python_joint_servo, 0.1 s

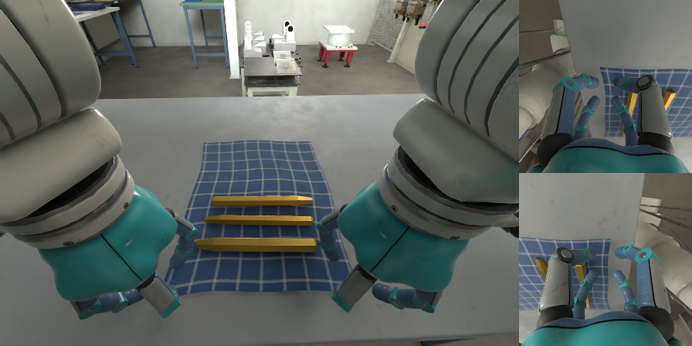R joints 47 29 -72 127 -126 101 138, 248 -89 936, 0 1 -100, -77 63 1, 39, tips 0 -26 123, 26 0 123, 0 26 122, -26 0 123. L joints 54 37 -83 136 -124 93 159, 220 126 937, 0 0 -100, 63 78 0, 31, tips 0 23 122, 21 0 121, 0 -21 121, -21 0 121. Torso joints 571. Base. Head 6 45. Camera 156 9 1168, 70 7 -71, 10 -99 0
right.servo_j([0.814, 0.507, -1.253, 2.217, -2.203, 1.764, 2.403])
right.gripper.move(0.039)
right.move_thumb(0.000, -0.026, 0.123)
right.move_index(0.026, 0.000, 0.123)
right.move_middle(0.000, 0.026, 0.122)
right.move_ring(-0.026, 0.000, 0.123)
left.servo_j([0.949, 0.647, -1.448, 2.369, -2.166, 1.619, 2.777])
left.gripper.move(0.031)
left.move_thumb(0.000, 0.023, 0.122)
left.move_index(0.021, 0.000, 0.121)
left.move_middle(0.000, -0.021, 0.121)
left.move_ring(-0.021, 0.000, 0.121)
torso.move(0.571)
base.move(0.000, 0.000, 0.000)
head.move(0.105, 0.784)

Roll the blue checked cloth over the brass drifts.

right.servo_j([0.814, 0.504, -1.254, 2.214, -2.203, 1.763, 2.402])
right.gripper.move(0.040)
right.move_thumb(0.000, -0.027, 0.123)
right.move_index(0.027, 0.000, 0.123)
right.move_middle(0.000, 0.027, 0.123)
left.servo_j([0.949, 0.644, -1.448, 2.367, -2.164, 1.619, 2.776])
left.gripper.move(0.040)
left.move_thumb(0.000, 0.027, 0.123)
left.move_index(0.026, 0.000, 0.123)
left.move_middle(0.000, -0.027, 0.123)
left.move_ring(-0.027, 0.000, 0.123)
